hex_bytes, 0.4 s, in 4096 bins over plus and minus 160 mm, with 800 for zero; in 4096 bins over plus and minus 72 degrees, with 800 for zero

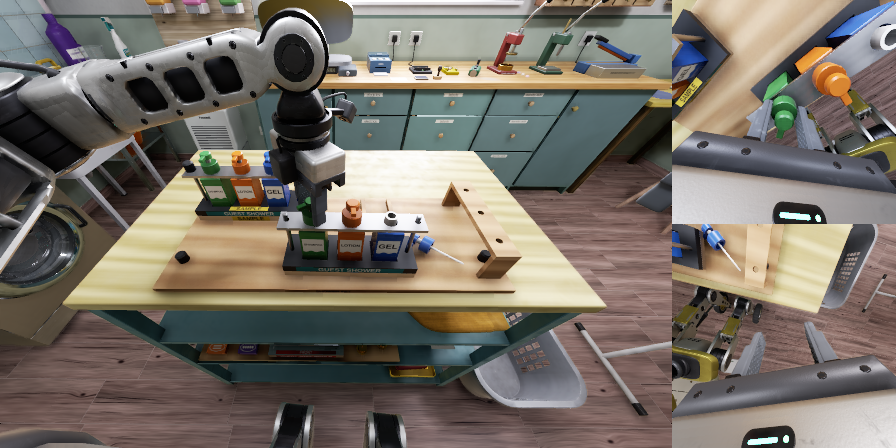R 373 152 200, 0 100 0, 90 0 44, 56. L -40 248 271, 0 100 0, 60 0 -80, 33. Base. Head 5 46. Camera 396, 0 72 70, 100 0 0

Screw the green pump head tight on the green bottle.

8008008008008008007E78057F58027F97FD8CA7E5800800800800800
